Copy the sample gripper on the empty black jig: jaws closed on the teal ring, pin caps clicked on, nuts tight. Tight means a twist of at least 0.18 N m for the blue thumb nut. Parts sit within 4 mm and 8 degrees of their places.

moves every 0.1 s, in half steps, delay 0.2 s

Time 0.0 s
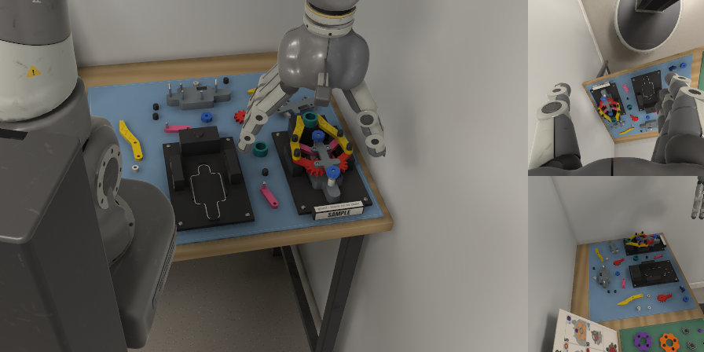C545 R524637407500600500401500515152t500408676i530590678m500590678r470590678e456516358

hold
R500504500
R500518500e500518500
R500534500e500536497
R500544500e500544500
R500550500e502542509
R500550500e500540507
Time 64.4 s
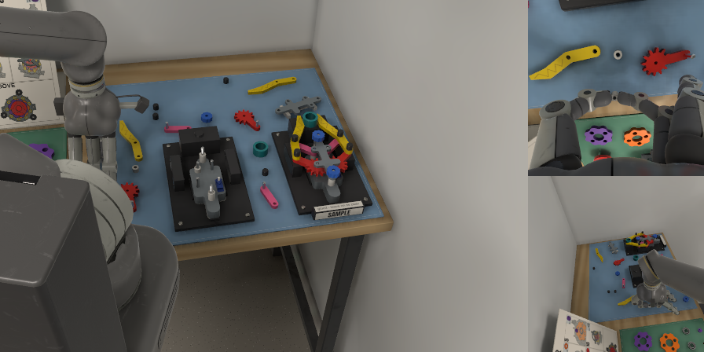C545 R432707462501600498504498400007t500481657i530610669m500512660r470611668e368598399

hold
R507492500r500495503
R520480500r500495502
R548454496
R581420493501500502500
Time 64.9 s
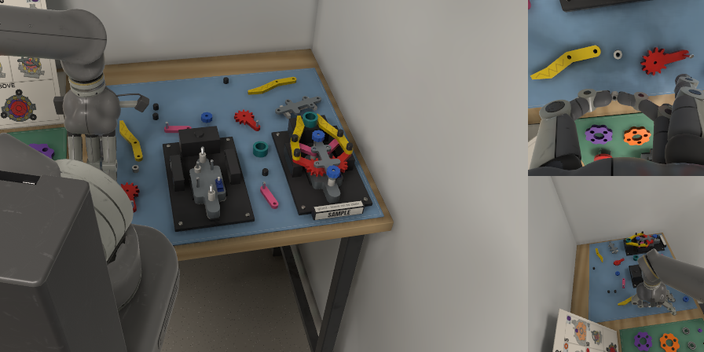C545 R432706462501600498504498400007t500481657i530605672m500512660r470599675e368597399

R605408492
R617422491501500502500i500501499
R618450492502500499500
R618478492502500499500
R614512493502500499500i500497501
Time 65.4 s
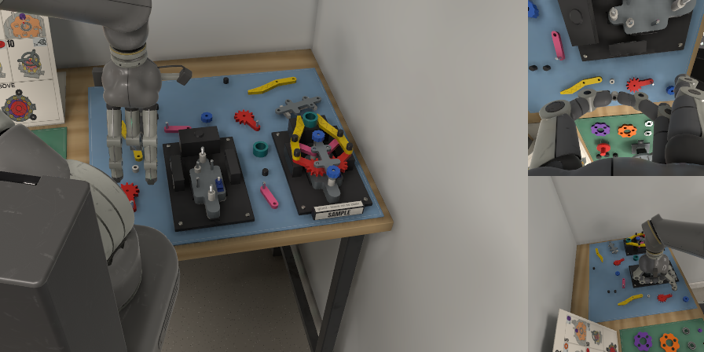C545 R455687461499600500505500400007t500481657i530604673m500512660r470595676e382581406

R606544494502500499500
R582562495i500496502
R545562496502500499500i500495502
R516546498
R504522499i500495502
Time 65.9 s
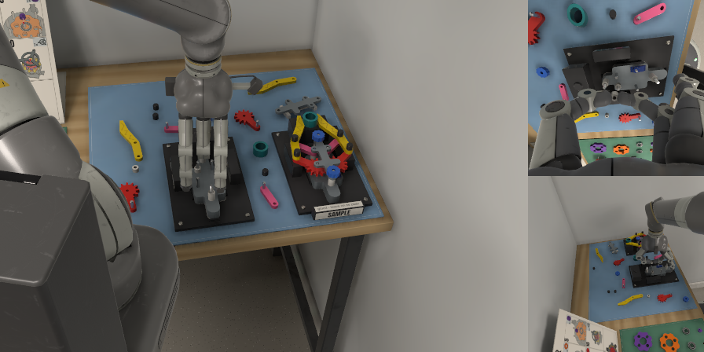C545 R484693459499600501505501400007t500481657i530601673m500512660r470595676e402579426

hold
hold
hold
hold
hold
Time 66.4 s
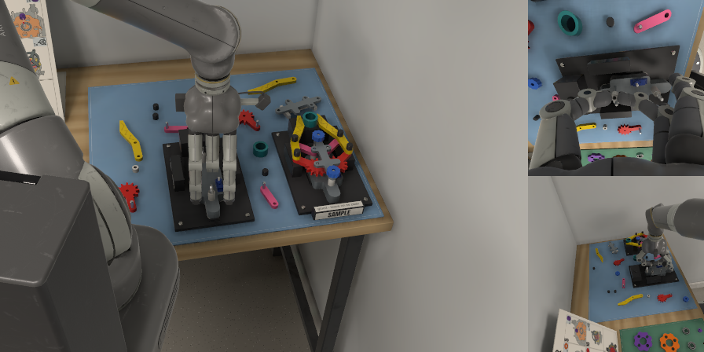C545 R486699458499600501505502400007t500481657i530596676m500512660r470595676e404583430

hold
R498504501
R496510501
R497518500
R500522500
R500520500
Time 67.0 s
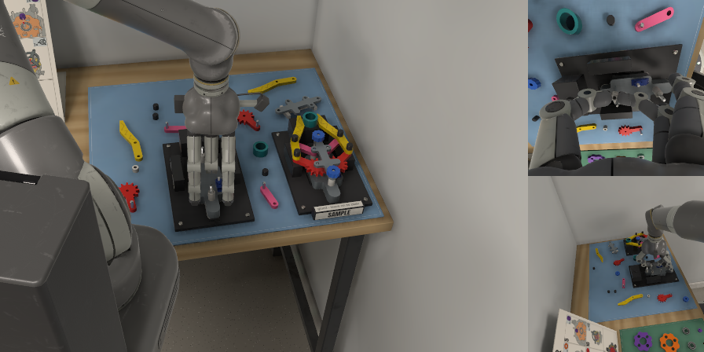C545 R486700459499600502505502400007t500481657i530595676m500512660r470595676e404583430

R500516500
R500510500
hold
hold
Rt500503499m500495497
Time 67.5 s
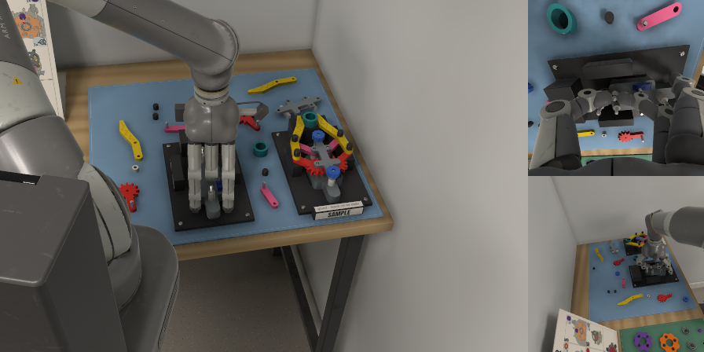C545 R486705458499600502505502400007t500481657i530595676m500512660r470595676e405586433

Rt500501500m500498499
Rt500499500m500501500
Rt500498500m500502500
Rt500496500m500503500
Rt500495500m500504500
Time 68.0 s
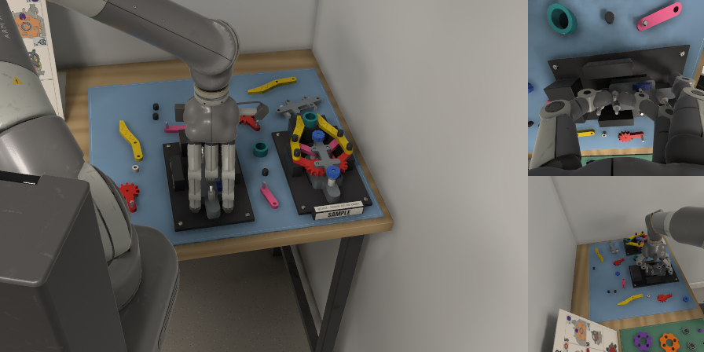C545 R486705458499600502505502400009t500480658i530595676m500513660r470595676e405586433

Ri500514493m500507500r500514493
Rt500499500i500517491r500520489
R500498500i500519488r500520488
R500492500i500514490r500516489
R500468500i500512490r500511491e489488486
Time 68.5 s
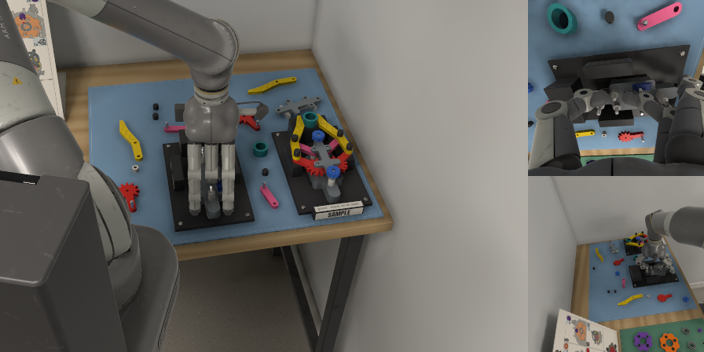C545 R486705458499600502505502400021t500476658i530609669m500520660r470610668e405586433

R497446500t500499501i500508493m500501500e482476473
R477448500499514498500i500505496r500504497e468484464
R454466505499532498500t500499500
R422484510497552500500
R397496511496568501500
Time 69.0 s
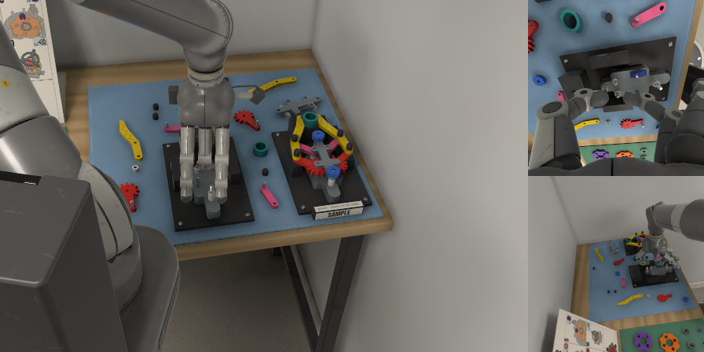C545 R482694459500600502497502400023t500476658i530625657m500522660r470624657e400582427

R386506509498576501500
R386516509498576501500
R405540510497564502500
R429564509498548504500
R462558504500528503500
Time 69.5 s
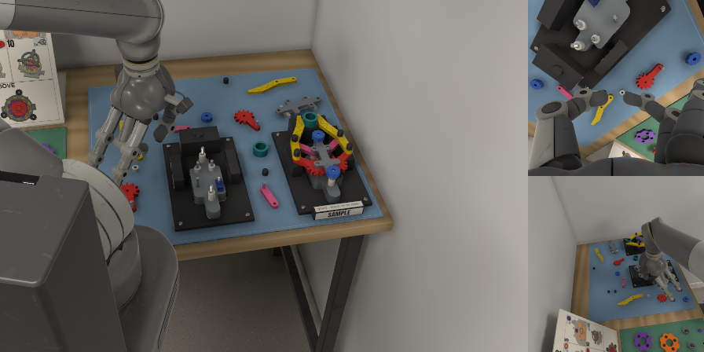C545 R457694461501600500441501419023t500475658i530624657m500522660r470625657e375598412

R487534500
R499516498
hold
hold
hold
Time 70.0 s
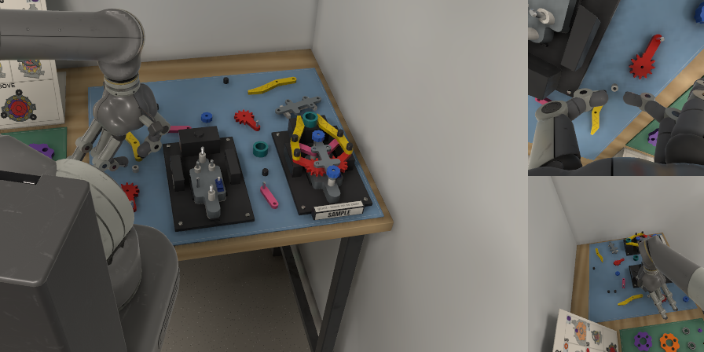C545 R447706463500600499424499435023t500475658i530624657m500522660r470625657e368611409

hold
R501510502498502501500
R501522502500502503500
R501532502
R500536500
R500524500
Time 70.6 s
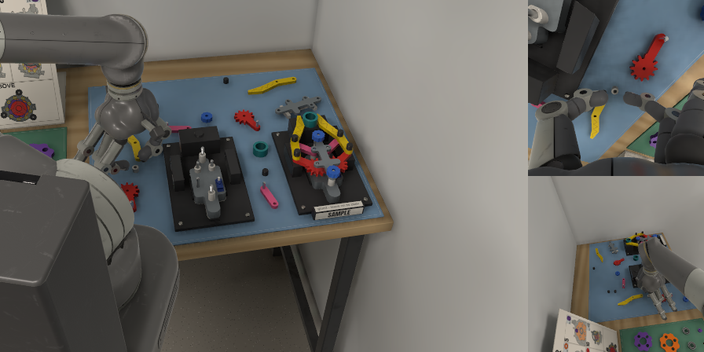C545 R447709463498600499424498436023t500475658i530624657m500522660r470625657e369612411

R500508500
hold
hold
Rt500504501m500496500
Rt500505501m500495500
Rt500505500m500495500
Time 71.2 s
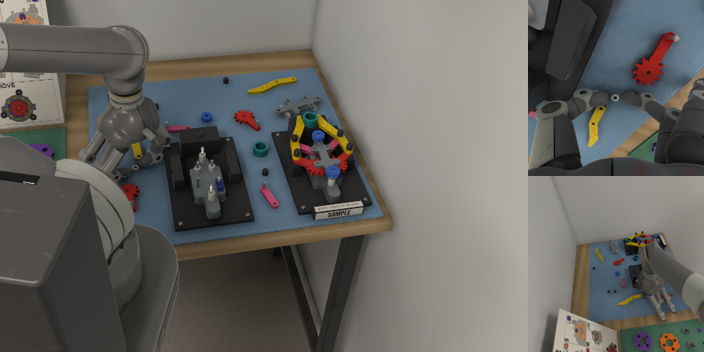C545 R447713463498600499424498435023t500476657i530624657m500522660r470625657e369616412

Rt500504500m500495500
Rt500503500m500495500
R500502500t500503500m500495500
Rt500499500m500499500
Rt500501499m500497498r500498501
